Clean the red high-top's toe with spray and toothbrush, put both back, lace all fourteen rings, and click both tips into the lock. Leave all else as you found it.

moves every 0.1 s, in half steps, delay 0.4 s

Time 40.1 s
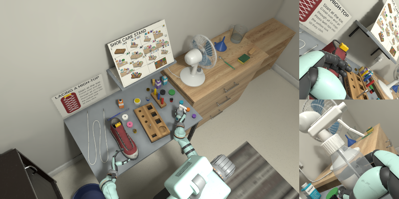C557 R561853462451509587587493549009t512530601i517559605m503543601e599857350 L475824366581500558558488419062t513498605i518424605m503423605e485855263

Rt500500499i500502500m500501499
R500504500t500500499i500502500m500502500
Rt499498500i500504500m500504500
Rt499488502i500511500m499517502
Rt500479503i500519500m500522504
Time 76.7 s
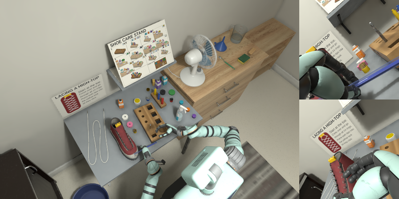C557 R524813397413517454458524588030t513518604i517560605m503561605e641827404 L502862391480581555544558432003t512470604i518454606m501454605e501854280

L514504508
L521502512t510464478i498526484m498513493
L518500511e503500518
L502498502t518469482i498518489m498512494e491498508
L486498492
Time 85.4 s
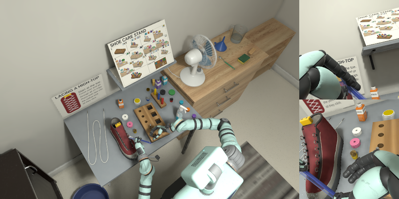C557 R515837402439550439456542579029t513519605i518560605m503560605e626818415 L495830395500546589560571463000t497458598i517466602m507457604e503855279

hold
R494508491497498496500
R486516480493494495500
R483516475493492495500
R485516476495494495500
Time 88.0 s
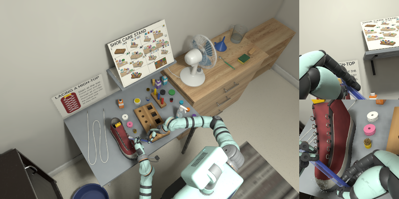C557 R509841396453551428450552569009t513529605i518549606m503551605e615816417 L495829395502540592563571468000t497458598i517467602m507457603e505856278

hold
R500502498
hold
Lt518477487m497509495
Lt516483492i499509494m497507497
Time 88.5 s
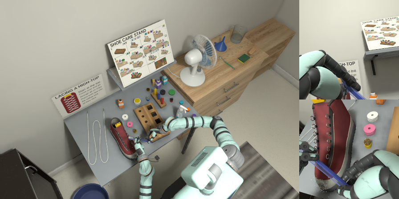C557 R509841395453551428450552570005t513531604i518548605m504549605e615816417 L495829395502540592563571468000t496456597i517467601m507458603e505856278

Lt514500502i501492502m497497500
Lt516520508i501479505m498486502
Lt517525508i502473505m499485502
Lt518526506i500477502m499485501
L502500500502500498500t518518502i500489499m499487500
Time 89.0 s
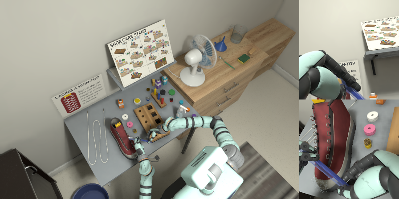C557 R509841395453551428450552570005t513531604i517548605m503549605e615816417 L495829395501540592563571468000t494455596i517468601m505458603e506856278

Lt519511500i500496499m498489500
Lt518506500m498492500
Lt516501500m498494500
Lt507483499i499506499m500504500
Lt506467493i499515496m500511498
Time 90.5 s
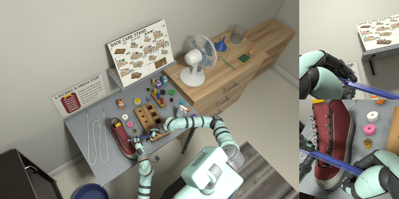C557 R509841396453551428450552569000t512540602i517546604m503544603e615816417 L495829394498544590554576463006t508466600i518450603m503445603e502855278

Ri500495500 Lt502509501i500493501m500498500
Rt501508497i500495498m501497498 Lt502509500i500492500m500496500
Rt502514494i499492496m501495497
Ri499492496 Lt500503500i500498500
Rt501510496i499494497 L500500498495500495500t500502500i500499500m500499500
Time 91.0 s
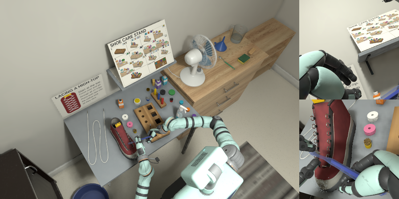C557 R509841395453551428450552569000t512536605i518546605m503543606e615816417 L496829394493549587543580458016t512473604i517446605m504443605e496853277

Rt501508497i499494498m500496499 L502498498484500489500
L502498498475502485500
L502498498472502481500
L501498496472502481500
Rm500497498 L501498496472502481500
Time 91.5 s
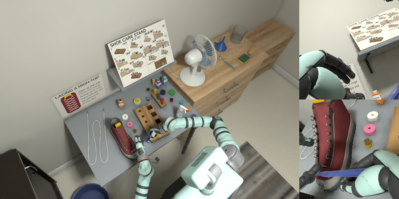C557 R509841395453551428450552569000t512539604i518545605m504542605e615816417 L495829394495552585546577456029t513481604i517440605m504440605e495852278

L502498498472502481500e484484542
L502498498472502481500
L502498498472502481500
L504500499472502481500
L504504499472500481500
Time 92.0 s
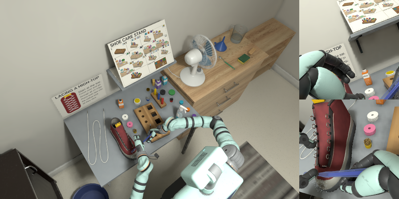C557 R508841395453551428450552569000t512538604i517545605m503541605e615816417 L496829393507572569556554437030t513482604i517439605m503439605e489849285

L504510499472500483500
L504514499472502483500
L504514499472502481500e499482539
L504514501474502481500e489476537
L504514501474502481500e484474534
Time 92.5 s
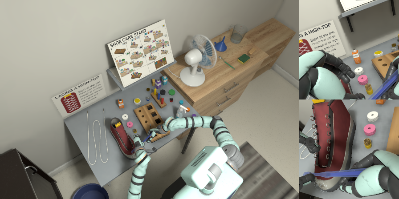C557 R508841395453551428450552569000t512538604i517545605m503541605e615816417 L497830392523585547563524426030t513482604i517439605m503439605e489846296

L502510500479502488500
L502504498489500494500
L502502498498500498500
hold
hold
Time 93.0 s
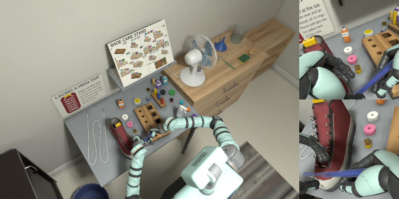C557 R508841396453551428450552569000t512538604i517545605m503541605e615816417 L499833392539589524563493422030t513482604i517439605m503439605e488841305

L502510498509498506500
L506518499516496511500
L508518498516496511500
L508516500514498509500
L506516501507498505500
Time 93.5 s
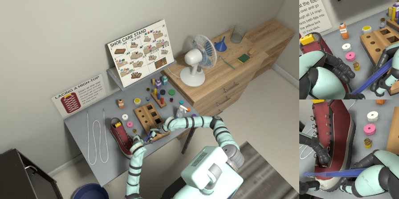C557 R509841395453551428450552569000t512538604i517545605m503541605e615816417 L499834392540589523563492422030t513482604i517439605m503439605e488840307

L505514503
L502510502
hold
hold
hold
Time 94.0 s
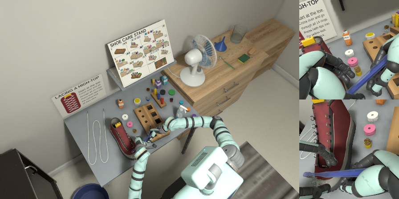C557 R509841395453551428450552569000t512538604i517545605m503541605e615816417 L501838393532589533565505424030t513482604i517439605m503439605e490845300

Lt500496500i500504500m500505500
hold
Li500504500m500505500
L502502498t500497500i500504500m500505500
Lt500497500i500504500m500505500
Li500504500m500505500
Lt500497500i500504500m500505500
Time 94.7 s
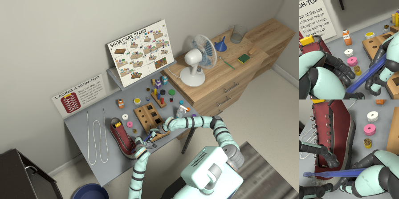C557 R509841395453551428450552569000t512538604i517545605m503541605e615816417 L501839393532589533565505424025t513479604i517442605m504443605e490845300

Lt500497500i500504500m500505500
Lt500497500i500504500m500505500
Lt500497500i500505500m500505500
Lt500496500i500505500m500505500
Lt500501500i500505500m500500499
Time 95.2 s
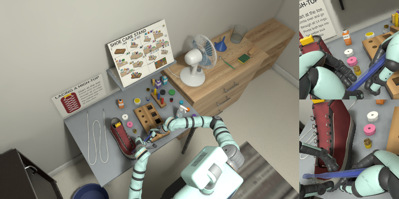C557 R509841395453551428450552569000t512538604i517545605m503541605e615816417 L501839393532589533565505424015t513476604i517448605m504450605e490845300

Lt500497499i500502499m500502498
Lt501489496i500506497m500505497
Lt502480493i499510495m500507497
Lt502479492i499512495m501507497
Lm501507497
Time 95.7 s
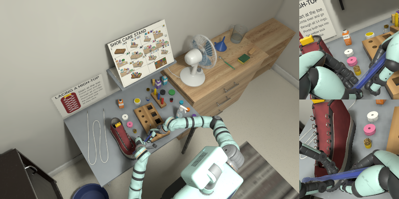C557 R509841395453551428450552569000t512538604i517545605m503541605e615816417 L501839393532589533565505424008t513474605i518453606m503454606e490845300

hold
Lt501481493
Lm500508496
hold
hold
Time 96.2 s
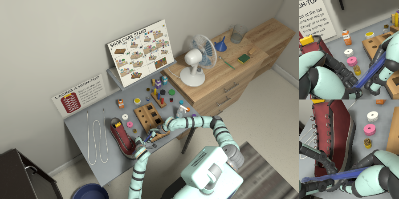C557 R509841396453551428450552569000t512538604i517545605m503541605e615816417 L501839393532589533565505424005t513472604i517454605m504455605e490845300

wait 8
R507498505
R516492511
R521492516t502510496i500493497
R522492518t502512495i500491497m501496498
R525492522t502514494i499490496m501495497
R529490525t502516493i499489495
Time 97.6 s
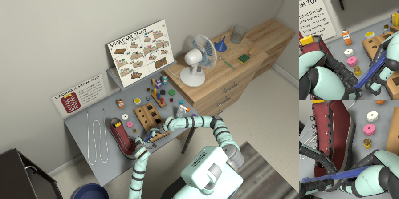C557 R509840396453551428450552569000t512538604i517545605m503541605e616816417 L501839393532589533565505424005t513472604i517454605m503455605e490845300

R534488530t503517492i498489495m500494497
R537484532t503520491i498487494m500493497
R537482535t502512495i498492497m500496498
R537484534t502503498i502498499m500499499
R524490520t501500499i503499500m500501500
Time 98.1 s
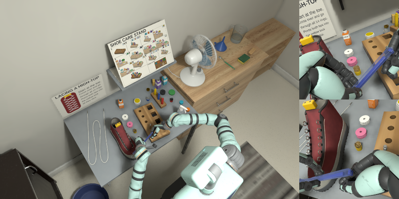C557 R516838402453551428450552569000t512539604i518544605m504541605e623812418 L501839393532589533565505424005t513472604i517454605m503455605e490845300

hold
Rt500501499
Rt500502499i500498499
Rm500499500
hold
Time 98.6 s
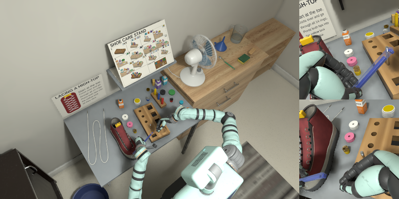C557 R525833411453551428450552569000t512538604i518545606m503541605e632807419 L501839393532589533565505424005t513472604i517454605m503455605e490845300

R499500496
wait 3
R499498496t500501500i500500499m500501500 L503500495509498513500
R499496496t500492501i500506501m500508501 L507500495519496525500
R500496498t500484501i501513501m499514500 L509500492522494530500
R500496498t500481501i500514501m500516500 L511500492522494530500
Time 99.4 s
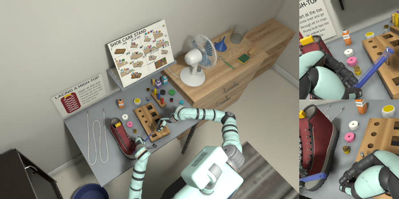C557 R525833411453551428450552569000t512537603i518545605m503542605e632807419 L501839393532589533565505424005t513472604i517454605m503455605e490845300

R500496498i500510500m500512500 L511502492522494528500
R499496496t500493500 L509502492520494529500e494504479
R499496496 L509502492520494531500e493500483
R500494498502500498500t501500500i499500499m500501499 L509502492522494528500e495502483
R494490499506494489500 L507502495519496525500
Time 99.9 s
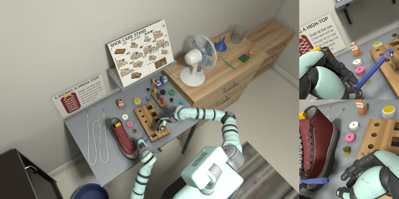C557 R525832411453551428450552569017t512525604i519556606m503553606e631806419 L502839393512587548564530429005t513472604i517454605m503455605e491847295

R485486499510486478500 L505504495516496521500
R482482500513484471500 L503504495514496520500
R482482500515484471500 L505504495514496520500
R481482498515484471500 L507502495514496520500
R484482499514484469500 L505502495514496520500
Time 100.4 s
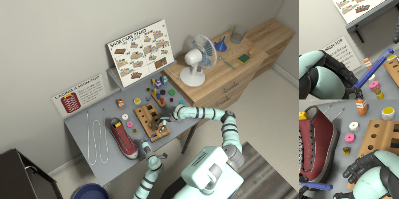C557 R524830411456554428451553569029t513519604i518560605m503560605e629804420 L504838392486576563555559441005t513472604i517454605m503455605e490849289

R484482499514484469500 L505502495514496520500t500482494m501508496
R481484496515482471500 L505504495514498518500e492496502
R479498488515482471500 L503504495509498513500
R477512478515484471500 L501502496505498507500
R476520470515484471500
